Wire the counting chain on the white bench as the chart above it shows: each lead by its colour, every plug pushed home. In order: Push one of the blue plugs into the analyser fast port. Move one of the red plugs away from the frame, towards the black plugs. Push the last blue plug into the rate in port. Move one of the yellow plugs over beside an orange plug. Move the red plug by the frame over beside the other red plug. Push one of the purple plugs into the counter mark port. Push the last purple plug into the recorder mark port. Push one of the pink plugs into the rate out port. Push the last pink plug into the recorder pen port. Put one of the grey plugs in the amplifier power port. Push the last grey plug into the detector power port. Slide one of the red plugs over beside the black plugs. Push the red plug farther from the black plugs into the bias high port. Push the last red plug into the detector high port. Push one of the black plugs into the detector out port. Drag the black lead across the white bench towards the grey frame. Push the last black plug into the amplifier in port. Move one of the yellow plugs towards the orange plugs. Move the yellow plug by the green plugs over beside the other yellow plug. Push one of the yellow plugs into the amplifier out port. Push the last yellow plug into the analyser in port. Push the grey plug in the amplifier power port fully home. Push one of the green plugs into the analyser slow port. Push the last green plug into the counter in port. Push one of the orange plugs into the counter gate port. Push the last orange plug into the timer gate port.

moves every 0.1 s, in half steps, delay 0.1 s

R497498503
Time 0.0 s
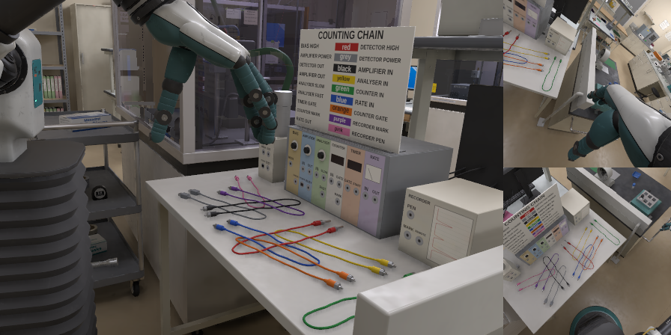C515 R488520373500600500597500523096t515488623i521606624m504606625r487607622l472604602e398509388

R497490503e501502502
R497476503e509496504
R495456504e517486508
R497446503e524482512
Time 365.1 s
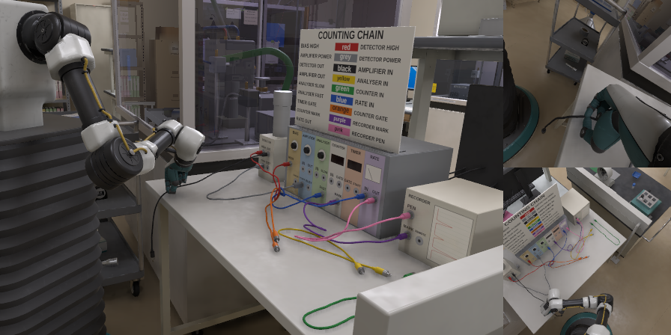C515 R439612578486599495464500593000t517538606i519551608m506545563r490543556l478542551e425562486

R504484505
R509474508497500505500
R513466509496500509500
R516458512495500512500
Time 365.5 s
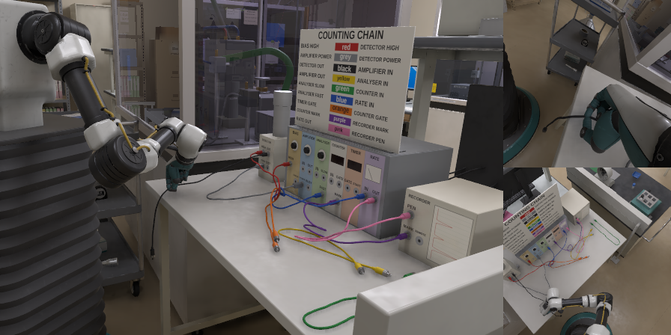C515 R440610578484599494464500593000t517538606i519551608m506545563r490543556l478542551e428560487

R520450513495500512500
R523444514495500512500
R525440516495500512500
R528434517495500512500
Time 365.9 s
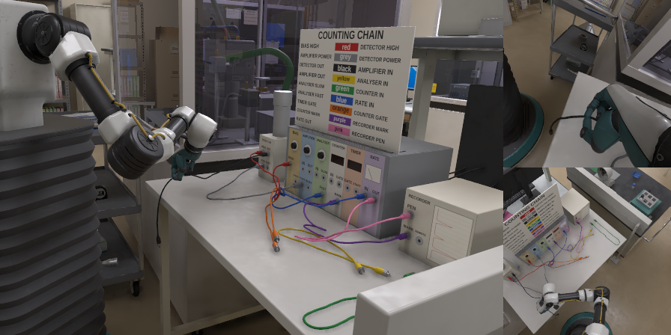C515 R444600580476597491464500593000t517538606i519551608m506545563r490543556l478542551e437555489

R530432516495500510500
R532430518496500509500
R535432519498500509500
R535436519498502507500
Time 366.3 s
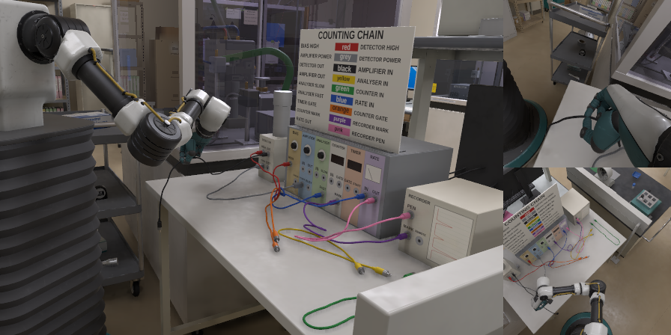C515 R450587583469594488464500593000t517538606i519551608m506545563r490543556l478542551e447548494

R535440519
R532446518498504501500
R534450517500504500500
R532452518499506498500
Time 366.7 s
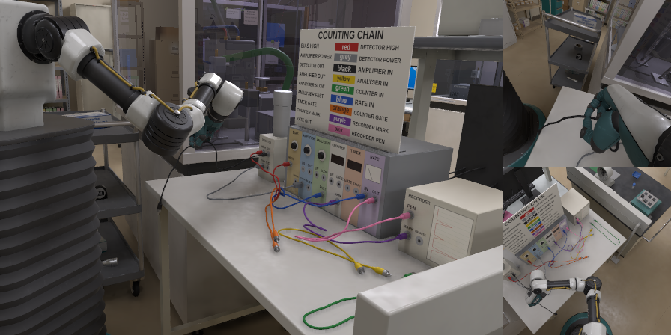C515 R457575587466593487466500594000t517538606i519551608m506545563r490543556l478542551e453543499

R535454519501506498500
R535456519501506498500
R537462519501504498500
R539468518501504498500
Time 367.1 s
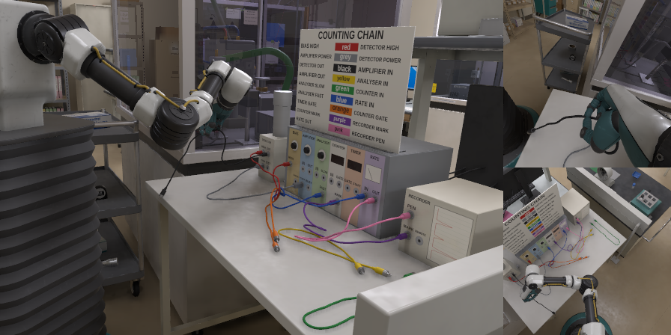C515 R465566591467594489469500595000t517538606i519551608m506545563r490543556l478542551e456541505

R541474519501506498500
R541480519499506496500
R541484519499504496500
R539486518501504496500
